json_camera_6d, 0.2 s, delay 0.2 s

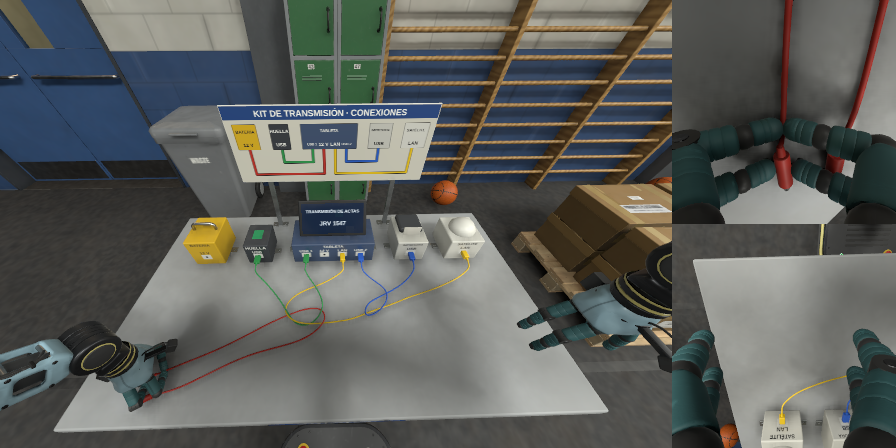R 426 202 413, 0 71 70, -100 0 -1, 112, tips 19 -66 131, 19 66 131, -19 67 131, -19 -66 131. L -431 373 545, 0 72 70, 45 62 -64, 0, tips 19 7 108, 19 -8 108, -19 -14 108, -19 13 108. Base. Camera 638, 0 -72 -70
{"right": {"position": [0.426, 0.202, 0.413], "rotation": [0.008, 0.703, -0.711, -1.000, 0.004, -0.006], "gripper": 0.112, "thumb": [0.019, -0.066, 0.131], "index": [0.019, 0.066, 0.131], "middle": [-0.019, 0.067, 0.131], "ring": [-0.019, -0.066, 0.131]}, "left": {"position": [-0.431, 0.373, 0.545], "rotation": [0.894, -0.315, 0.320, 0.449, 0.621, -0.642], "gripper": 0.000, "thumb": [0.019, 0.007, 0.108], "index": [0.019, -0.008, 0.108], "middle": [-0.019, -0.014, 0.108], "ring": [-0.019, 0.013, 0.108]}, "base": [0.000, 0.000, 0.000]}

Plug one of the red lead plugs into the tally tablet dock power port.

{"right": {"position": [0.425, 0.202, 0.413], "rotation": [0.008, 0.702, -0.712, -1.000, 0.006, -0.005], "gripper": 0.112, "thumb": [0.019, -0.066, 0.131], "index": [0.019, 0.066, 0.132], "middle": [-0.019, 0.067, 0.131], "ring": [-0.019, -0.066, 0.131]}, "left": {"position": [-0.432, 0.376, 0.548], "rotation": [0.893, -0.314, 0.322, 0.450, 0.619, -0.644], "gripper": 0.000, "thumb": [0.019, -0.004, 0.099], "index": [0.019, 0.008, 0.094], "middle": [-0.019, 0.003, 0.094], "ring": [-0.019, -0.003, 0.095]}, "base": [0.000, 0.000, 0.000]}
